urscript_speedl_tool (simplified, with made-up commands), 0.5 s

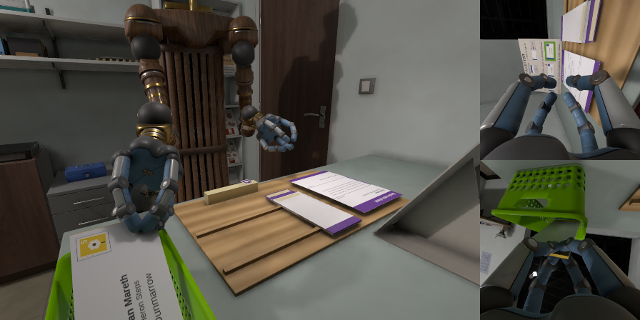R -160 192 324, 16 52 -84, 87 -48 -13, 5, tips 0 -13 176, 11 -3 176, -1 12 176, -12 1 176. L 182 173 873, 49 34 -80, -73 66 -18, 32, tips 0 30 177, 23 0 176, 0 -22 176, -22 0 176. Base. Camera 330, -1 26 96, 100 2 0

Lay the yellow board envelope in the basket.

right: speedl(in_tool([0.000, 0.000, 0.000, 0.00, 0.00, 0.00]), a=5)
right: rq_move(255)
right: set_thumb([0.000, 0.000, 0.000])
right: set_index([0.000, 0.000, 0.000])
right: set_middle([0.000, 0.000, 0.000])
right: set_ring([0.000, 0.000, 0.000])
left: speedl(in_tool([-0.026, -0.002, -0.013, 0.03, 0.03, 0.01]), a=5)
left: rq_move(210)
left: set_thumb([0.000, -0.004, 0.000])
left: set_index([-0.001, 0.000, 0.000])
left: set_middle([0.000, 0.001, 0.000])
left: set_ring([0.000, 0.000, 0.000])
set_base([0.000, 0.000, 0.000])
